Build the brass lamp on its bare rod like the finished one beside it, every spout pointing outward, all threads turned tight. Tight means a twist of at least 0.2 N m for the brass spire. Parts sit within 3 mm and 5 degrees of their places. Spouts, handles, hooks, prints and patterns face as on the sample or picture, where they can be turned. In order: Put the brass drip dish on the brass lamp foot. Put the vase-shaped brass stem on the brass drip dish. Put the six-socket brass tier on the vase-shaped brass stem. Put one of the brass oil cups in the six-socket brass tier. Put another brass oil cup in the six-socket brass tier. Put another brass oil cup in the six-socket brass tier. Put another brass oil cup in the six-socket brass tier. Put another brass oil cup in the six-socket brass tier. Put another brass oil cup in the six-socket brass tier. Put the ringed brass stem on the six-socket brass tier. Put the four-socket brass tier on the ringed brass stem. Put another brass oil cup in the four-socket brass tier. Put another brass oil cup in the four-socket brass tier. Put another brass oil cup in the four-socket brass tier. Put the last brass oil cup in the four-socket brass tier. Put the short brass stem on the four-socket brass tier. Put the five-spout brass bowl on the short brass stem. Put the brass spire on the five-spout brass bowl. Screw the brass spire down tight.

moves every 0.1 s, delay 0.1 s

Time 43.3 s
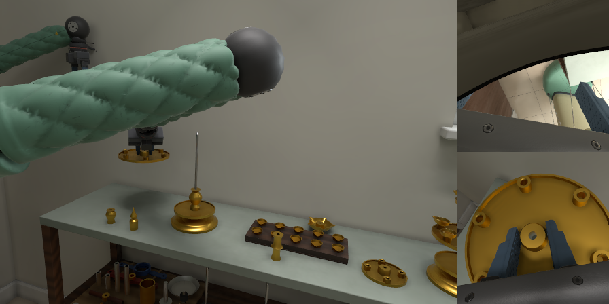C513 R432565522480571567596500529032e511488386 L350516573500600500567500426110e237513554

R532450486501517500500e500478472
R532452486501517500500e498477473
R532451485501516500500e496477474
R533451484501516500500e495478474
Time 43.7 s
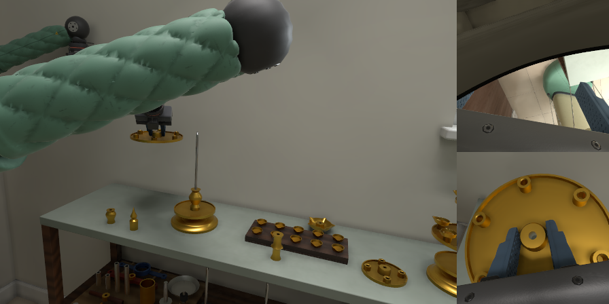C513 R445546517497571571600500504032e510478372 L350517573500600500567500426110e237514554

R533452483500516500500e495479475
R534454481500517500500e495481475
R538458478501517500500e496485473
R541466475501516500500e498491471
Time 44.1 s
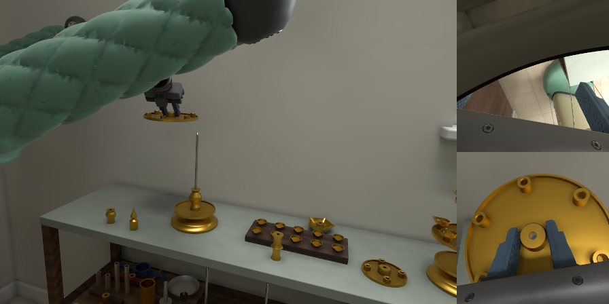C513 R460528509514571569598500480032e508469359 L350517573500600500567500426110e237513554

R544484472501514500500e502502471
R544504472500512500500e507512474
R537522477500508500500e509518483
R525529485500505500500e510519491
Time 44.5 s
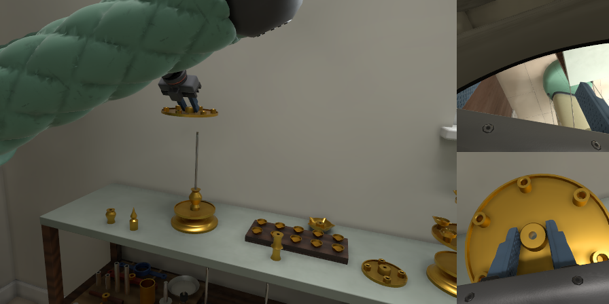C513 R477529498525571566593500464032e510472345 L350516573500600500567500426110e237513554

R512526492e507516502
R502517496e505511506
R498506498e503506506
Re501503505
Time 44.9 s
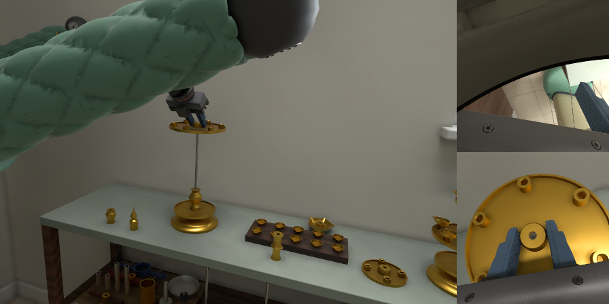C513 R480538497527571565592500462032e512476345 L350517574500600500567500426110e237514554

hold
hold
hold
R501499498
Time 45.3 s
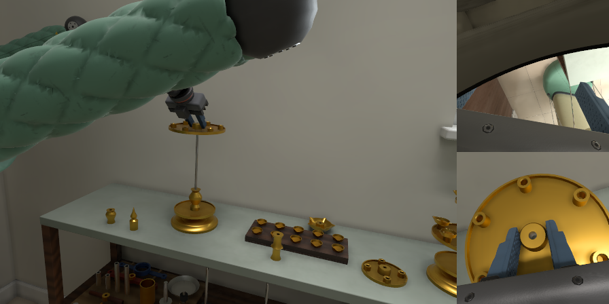C513 R480538496527571565592500462032e512476345 L350516573500600500567500426110e237514554

R501501498
R500503498
R499503498501500499500
R499502498
